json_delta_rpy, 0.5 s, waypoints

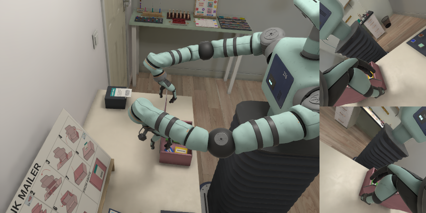R 487 -172 168, 12 -4 -99, -93 34 -12, 41, tips 13 12 105, 18 66 105, 3 65 106. L 505 146 168, 11 3 -99, 97 22 12, 42, tips 12 -12 105, 18 -67 106, 3 -65 106. Base. Camera 521 780 907, 0 -77 -64, -100 -5 6

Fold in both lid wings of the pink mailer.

{"right": {"position": {"x": 0.2, "y": 25.1, "z": 1.5}, "rotation": {"roll": 0.1, "pitch": 0.1, "yaw": 8.4}, "grip": 0.30, "thumb": {"thumb_x": 0.1, "thumb_y": 7.3, "thumb_z": 0.0}, "index": {"index_x": 0.0, "index_y": -9.6, "index_z": 0.0}, "middle": {"middle_x": 0.0, "middle_y": -11.5, "middle_z": 0.0}}, "left": {"position": {"x": -2.1, "y": -24.5, "z": 1.6}, "rotation": {"roll": 0.1, "pitch": -0.3, "yaw": -7.9}, "grip": 0.30, "thumb": {"thumb_x": 0.1, "thumb_y": -7.9, "thumb_z": 0.0}, "index": {"index_x": 0.0, "index_y": 10.8, "index_z": 0.0}, "middle": {"middle_x": 0.0, "middle_y": 11.5, "middle_z": 0.0}}, "base": {"forward": -0.8, "left": 0.0, "turn_left": 0.0}}
